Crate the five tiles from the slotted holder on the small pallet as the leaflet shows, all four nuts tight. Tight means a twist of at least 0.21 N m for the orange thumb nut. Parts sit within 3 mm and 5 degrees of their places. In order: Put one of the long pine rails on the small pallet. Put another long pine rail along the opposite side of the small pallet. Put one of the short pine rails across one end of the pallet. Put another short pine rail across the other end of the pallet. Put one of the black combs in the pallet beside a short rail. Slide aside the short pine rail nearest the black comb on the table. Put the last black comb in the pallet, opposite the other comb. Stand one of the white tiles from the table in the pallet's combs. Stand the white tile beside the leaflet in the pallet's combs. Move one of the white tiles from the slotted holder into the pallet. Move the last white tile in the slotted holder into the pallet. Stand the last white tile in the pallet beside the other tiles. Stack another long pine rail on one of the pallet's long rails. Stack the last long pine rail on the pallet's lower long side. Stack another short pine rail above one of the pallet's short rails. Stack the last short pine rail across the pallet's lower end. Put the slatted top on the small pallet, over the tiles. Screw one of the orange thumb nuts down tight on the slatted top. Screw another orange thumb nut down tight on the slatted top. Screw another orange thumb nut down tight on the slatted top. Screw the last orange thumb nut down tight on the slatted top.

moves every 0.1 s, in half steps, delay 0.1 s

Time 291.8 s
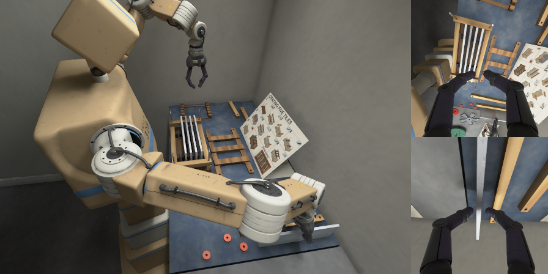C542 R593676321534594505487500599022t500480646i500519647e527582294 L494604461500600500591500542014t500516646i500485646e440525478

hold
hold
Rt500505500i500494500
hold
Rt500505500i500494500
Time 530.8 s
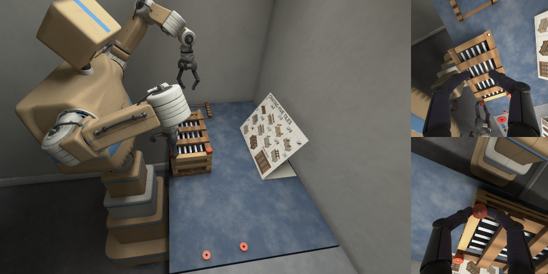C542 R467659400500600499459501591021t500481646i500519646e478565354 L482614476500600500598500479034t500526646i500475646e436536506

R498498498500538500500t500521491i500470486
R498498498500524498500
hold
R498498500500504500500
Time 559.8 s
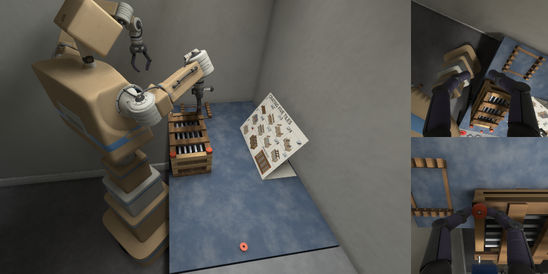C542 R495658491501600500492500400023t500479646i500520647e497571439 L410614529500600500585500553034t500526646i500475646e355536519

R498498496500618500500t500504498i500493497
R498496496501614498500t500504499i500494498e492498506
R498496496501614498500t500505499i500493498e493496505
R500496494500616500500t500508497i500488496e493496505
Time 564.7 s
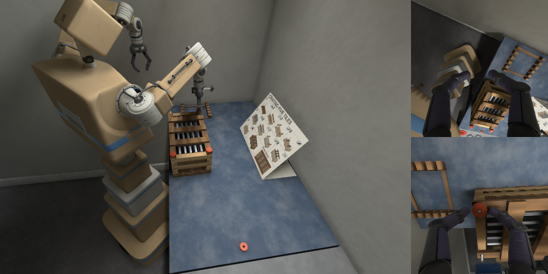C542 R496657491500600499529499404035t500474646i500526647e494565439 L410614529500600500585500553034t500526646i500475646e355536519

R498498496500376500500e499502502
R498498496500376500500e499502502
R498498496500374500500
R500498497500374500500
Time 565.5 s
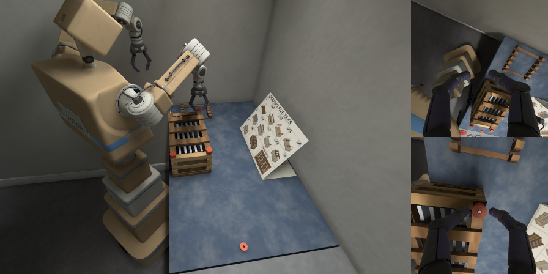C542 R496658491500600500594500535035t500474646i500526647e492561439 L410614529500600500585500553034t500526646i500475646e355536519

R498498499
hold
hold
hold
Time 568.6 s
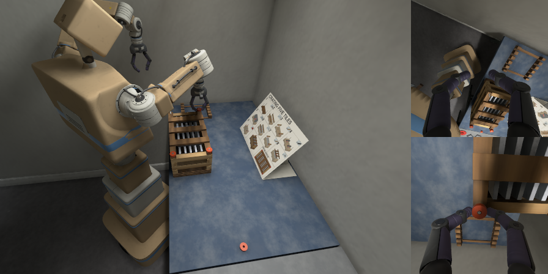C542 R496658491501600499400501504023t500480646i500520647e496572440 L410614529500600500585500553034t500526646i500475646e355536519

R500498497502616501500e497502503
R498496496501616498500t500506498i500490497e496496502
R498496496501618498500e499502502
R500496497500616500500e497504503
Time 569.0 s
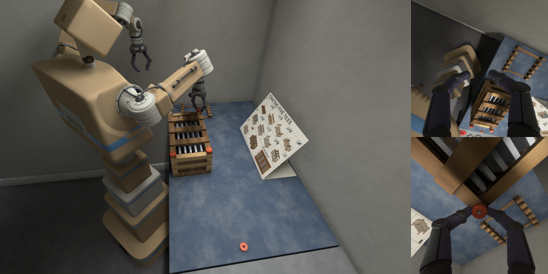C542 R495658491501600499435501576023t500479646i500520646e497571440 L410614529500600500585500553034t500526646i500475646e355536519

R500498497502614501500e499502502
R498498496500614500500e499504502
R498496496501616498500e499502502
R498496496500618500500
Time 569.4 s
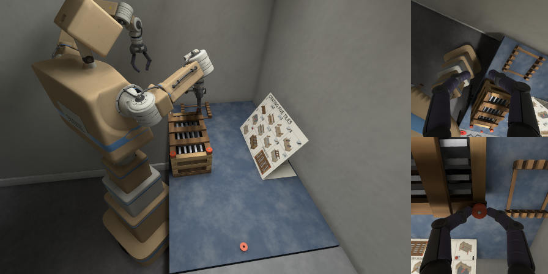C542 R496658491500600500510500599023t500479646i500520647e497572439 L410614529500600500585500553034t500526646i500475646e355536519

R498496496502592501500i500491497
R498498496500550500500
hold
R498496496
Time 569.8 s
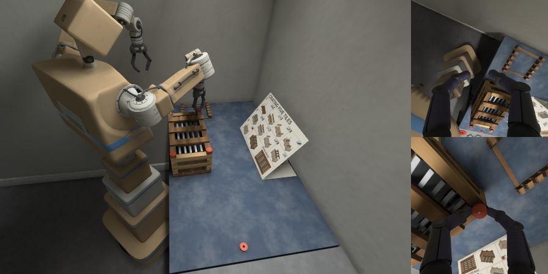C542 R496658491500600500559500581023t500479646i500520647e497574439 L410614529500600500585500553034t500526646i500475646e355536519

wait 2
Rt500505499i500493498
Rt500502499i500498499
Rt500499500i500501500
Rt500497500i500503500
Ri500502500
hold
R500498497502492501500t500497500i500503500
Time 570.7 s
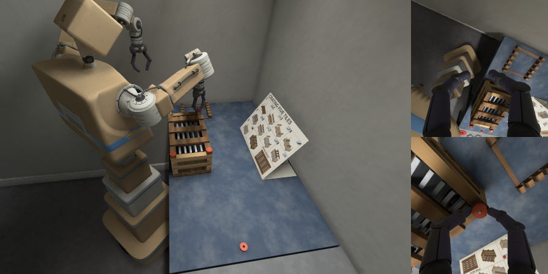C542 R496658491500600500558500581029t500477646i500523647e498573439 L410614529500600500585500553034t500526646i500475646e355536519

R500494497502452501500e494486500
R498490496502406501500
R498492496500380500500t500499500
R498496496500374500500
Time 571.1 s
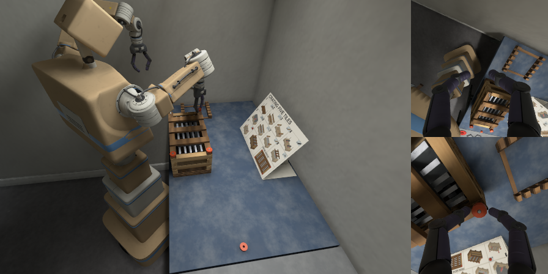C542 R496657491499600500519500598034t500474646i500525647e497570439 L410614529500600500585500553034t500526646i500475646e355536519

R498498496500376500500e483476504
R498496496500378500500
R498496496500376500500e490492505
R500496497502374501500e499506504
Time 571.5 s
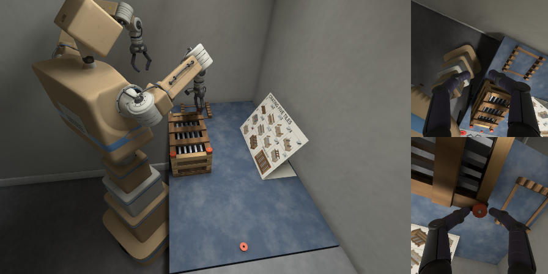C542 R495657491500600500437500578035t500474646i500526647e494565439 L410614529500600500585500553034t500526646i500475646e355536519

R500498497502374501500
R500498497500374500500e495506506
R500498497500374500500
R497498497500374500500e498510506
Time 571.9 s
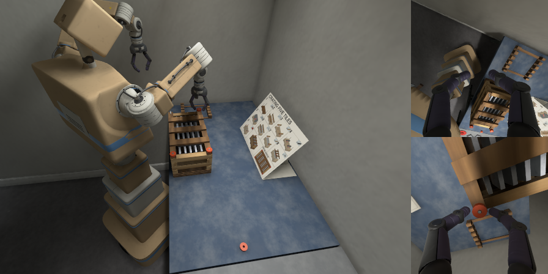C542 R496657491499600500400499500035t500474646i500526647e494565439 L410614529500600500585500553034t500526646i500475646e355536519

R498498496501376498500
R498498496501376498500e496502505
R500496497500374500500e495504506
R498496499500374500500e498510506
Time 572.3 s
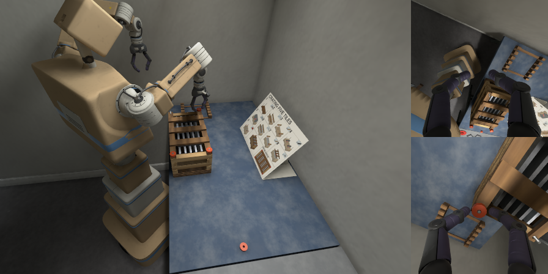C542 R495657491500600499436500423035t500474646i500526647e494565439 L410614529500600500585500553034t500526646i500475646e355536519

R500498497500376500500e497504503
R498498496500374500500e499504502
R498496496500374500500
R498498496500374500500e499502502
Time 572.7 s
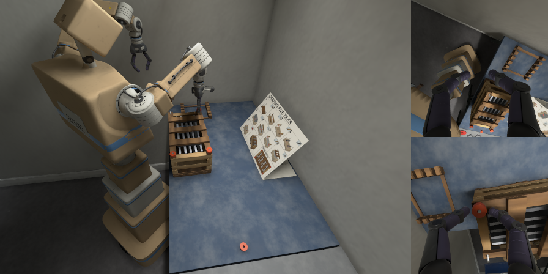C542 R496657491500600499518499402035t500474646i500526647e494565439 L410614529500600500585500553034t500526646i500475646e355536519

R500498497500376500500e500508503
R500498497500376500500
R500498497500376500500e496498502
R498496496502374501500
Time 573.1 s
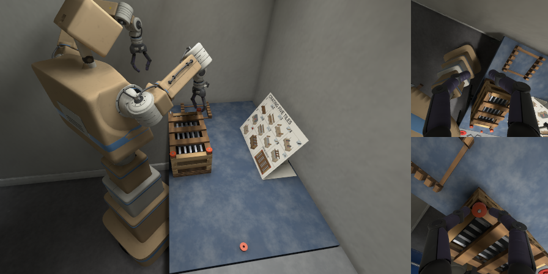C542 R496657491501600500588499452035t500474646i500526647e494564439 L410614529500600500585500553034t500526646i500475646e355536519

R498502496502376501500
R500504497500384500500
R500504497500424500500
R500500497500470500500
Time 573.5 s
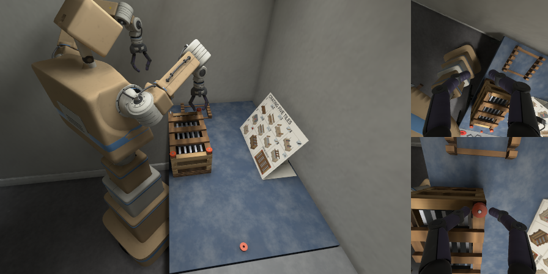C542 R496658491500600500595500533035t500474646i500526647e492562439 L410614529500600500585500553034t500526646i500475646e355536519

hold
hold
hold
hold
hold
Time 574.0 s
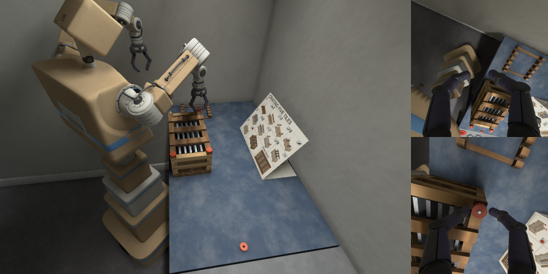C542 R496658491500600500592500538035t500474646i500526647e492562439 L410614529500600500585500553034t500526646i500475646e355536519

Rt500505500i500494500
hold
Rt500505500
Rt500505499i500492498
Rt500512495i500481492
Rt500518493i500473488
R497498497500526500500t500514494i500477490
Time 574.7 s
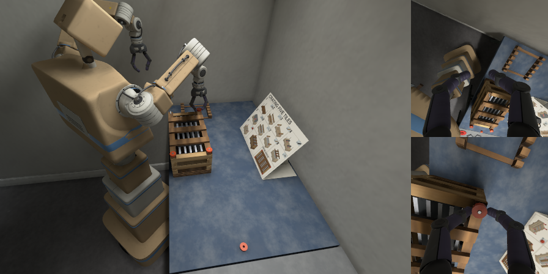C542 R496659491500600500592500538024t500479646i500520646e492562439 L410614529500600500585500553034t500526646i500475646e355536519

R497498497500568500500t500514495i500478492
R498498499501602498500i500479492
R498496499501614498500
R498496499502616501500
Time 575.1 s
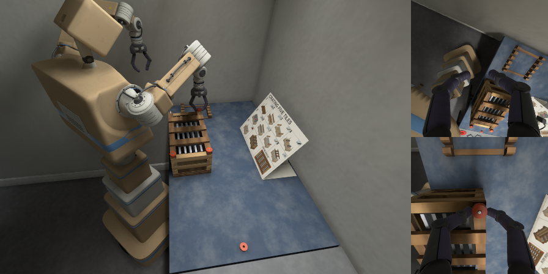C542 R495659491501600500599499488023t500479645i500520646e494565439 L410614529500600500585500553034t500526646i500475646e355536519

R500498497502614501500t500513495i500480492
R500498497500614500500
R500496497500614500500t500513496i500481493
R500496497500616500500
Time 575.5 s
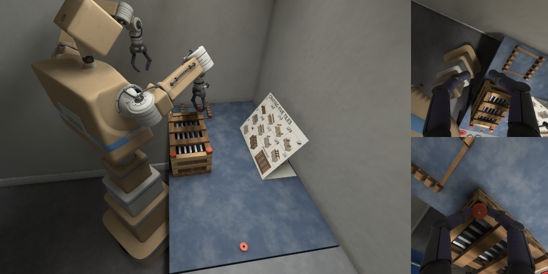C542 R495659491500600500560500420023t500479645i500520646e497570439 L410614529500600500585500553034t500526646i500475646e355536519

R500498497500616500500e496514507
R500498497500616500500
R500496497500616500500t500511496i500482494e495504506
R501498496500616500500i500483494e495502506
